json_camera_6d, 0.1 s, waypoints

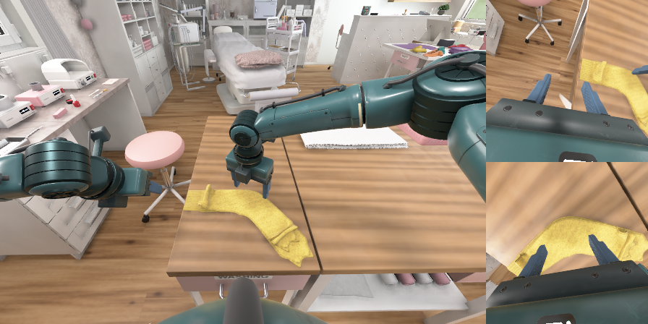R 23 73 551, 7 68 73, 87 31 -37, 80. L -234 64 453, 2 26 96, 100 -1 -1, 60. Base. Head 0 40. Camera 1281, 0 -77 -64
{"right": {"position": [0.023, 0.073, 0.551], "rotation": [0.480, -0.665, 0.573, 0.874, 0.311, -0.373], "gripper": 0.080}, "left": {"position": [-0.234, 0.064, 0.453], "rotation": [-0.011, -0.965, 0.263, 1.000, -0.015, -0.012], "gripper": 0.060}, "base": [0.000, 0.000, 0.000], "head": [0.002, 0.700]}

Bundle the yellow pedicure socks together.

{"right": {"position": [0.023, 0.082, 0.558], "rotation": [0.481, -0.664, 0.572, 0.874, 0.311, -0.373], "gripper": 0.080}, "left": {"position": [-0.234, 0.064, 0.453], "rotation": [-0.011, -0.964, 0.264, 1.000, -0.015, -0.012], "gripper": 0.060}, "base": [0.000, 0.000, 0.000], "head": [-0.006, 0.698]}
